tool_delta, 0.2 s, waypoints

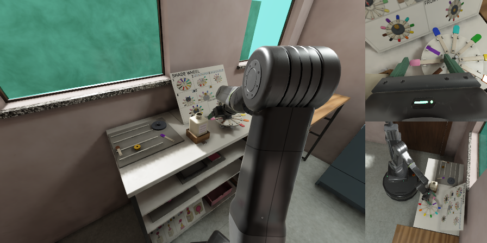R 196 427 695, -17 73 66, 97 0 25, 91. Base. Head 42 34. Camera 496, 0 55 83, 100 0 0

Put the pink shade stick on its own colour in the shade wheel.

R499500502500500500515 B500500500
